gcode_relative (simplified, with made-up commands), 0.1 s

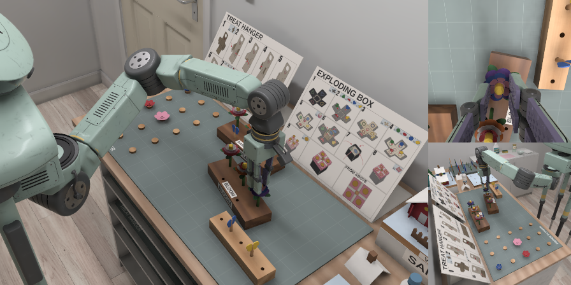R 651 -222 132, 0 0 -100, -100 -1 0, 23. Base. Camera 78 -826 955, 44 62 -65, 82 -57 1

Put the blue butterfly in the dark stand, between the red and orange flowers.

G91 G1 X0.0 Y0.0 Z0.0 A0.0 B0.0 C0.0 S26.9
